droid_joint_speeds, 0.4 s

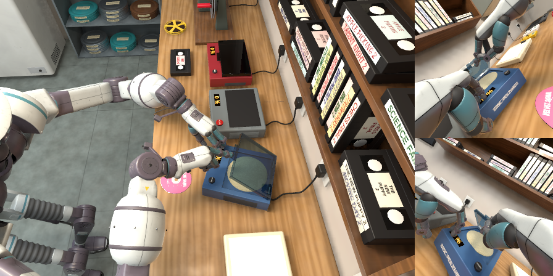R joints 109 35 -70 122 26 -79 67, 764 28 133, 46 12 -88, 85 21 48, 0, tips 43 100 110, 30 137 151, 7 50 80. L joints 78 46 -30 116 59 -66 8, 768 159 77, 30 -17 -94, -73 59 -34, 50, tips 22 -23 153, 30 -94 155, 6 -93 154. Torso joints 340. Camera 725 -471 1001, 3 58 -81, 100 -6 -1

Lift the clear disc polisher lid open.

[0.20, -0.03, 0.12, -0.40, 0.26, 0.20, -0.28, 1.00, 0.000, 0.000, 0.000, 0.005, -0.003, 0.003, 0.000, 0.000, 0.000, 0.00, 0.00, 0.00, 0.00, 0.00, 0.00, 0.00, 0.59, 0.000, 0.000, 0.000, 0.000, 0.000, 0.000, 0.000, 0.000, 0.000, 0.001]
